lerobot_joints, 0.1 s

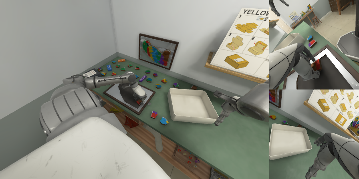R joints 79 41 -64 113 -127 93 -97, 561 -25 273, 0 0 -100, 100 0 0, 104, tips 9 -10 133, 25 112 135, 7 113 135, -11 113 131. L joints -1 63 -14 113 90 -65 -58, 438 399 30, 0 0 -100, -23 97 0, 24, tips 14 -22 134, 17 -76 135, 7 -48 69, -11 -46 62. Torso joints 790. Base. Head 50 47. Camera 106 63 688, 44 52 -73, 77 -64 0
{"right_j1.pos": 79.0, "right_j2.pos": 41.3, "right_j3.pos": -63.8, "right_j4.pos": 112.7, "right_j5.pos": -127.2, "right_j6.pos": 93.0, "right_j7.pos": -97.0, "right_grip.pos": 100, "right_thumb_x.pos": 8.8, "right_thumb_y.pos": -9.9, "right_thumb_z.pos": 133.1, "right_index_x.pos": 24.9, "right_index_y.pos": 112.2, "right_index_z.pos": 134.9, "right_middle_x.pos": 6.5, "right_middle_y.pos": 112.7, "right_middle_z.pos": 135.4, "right_ring_x.pos": -11.4, "right_ring_y.pos": 113.1, "right_ring_z.pos": 131.4, "left_j1.pos": -1.2, "left_j2.pos": 63.2, "left_j3.pos": -13.8, "left_j4.pos": 112.9, "left_j5.pos": 90.2, "left_j6.pos": -65.4, "left_j7.pos": -57.9, "left_grip.pos": 23, "left_thumb_x.pos": 13.9, "left_thumb_y.pos": -22.2, "left_thumb_z.pos": 134.3, "left_index_x.pos": 16.6, "left_index_y.pos": -76.5, "left_index_z.pos": 135.0, "left_middle_x.pos": 6.8, "left_middle_y.pos": -47.9, "left_middle_z.pos": 69.4, "left_ring_x.pos": -10.9, "left_ring_y.pos": -45.5, "left_ring_z.pos": 62.0, "t1.pos": 789.7, "forward.pos": 0.0, "left.pos": 0.0, "turn_left.pos": 0.0, "pan.pos": 50.0, "tilt.pos": 47.0}

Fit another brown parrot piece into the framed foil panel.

{"right_j1.pos": 79.0, "right_j2.pos": 41.3, "right_j3.pos": -63.8, "right_j4.pos": 112.7, "right_j5.pos": -127.2, "right_j6.pos": 93.0, "right_j7.pos": -97.0, "right_grip.pos": 100, "right_thumb_x.pos": 8.8, "right_thumb_y.pos": -9.9, "right_thumb_z.pos": 133.1, "right_index_x.pos": 24.9, "right_index_y.pos": 112.2, "right_index_z.pos": 134.9, "right_middle_x.pos": 6.5, "right_middle_y.pos": 112.7, "right_middle_z.pos": 135.4, "right_ring_x.pos": -11.4, "right_ring_y.pos": 113.0, "right_ring_z.pos": 131.4, "left_j1.pos": -1.2, "left_j2.pos": 63.2, "left_j3.pos": -13.9, "left_j4.pos": 113.1, "left_j5.pos": 90.0, "left_j6.pos": -65.4, "left_j7.pos": -57.6, "left_grip.pos": 29, "left_thumb_x.pos": 14.1, "left_thumb_y.pos": -19.3, "left_thumb_z.pos": 134.2, "left_index_x.pos": 16.6, "left_index_y.pos": -84.2, "left_index_z.pos": 135.6, "left_middle_x.pos": 6.8, "left_middle_y.pos": -46.8, "left_middle_z.pos": 76.7, "left_ring_x.pos": -10.9, "left_ring_y.pos": -44.4, "left_ring_z.pos": 67.7, "t1.pos": 789.6, "forward.pos": 0.0, "left.pos": -0.1, "turn_left.pos": 0.0, "pan.pos": 49.9, "tilt.pos": 47.0}
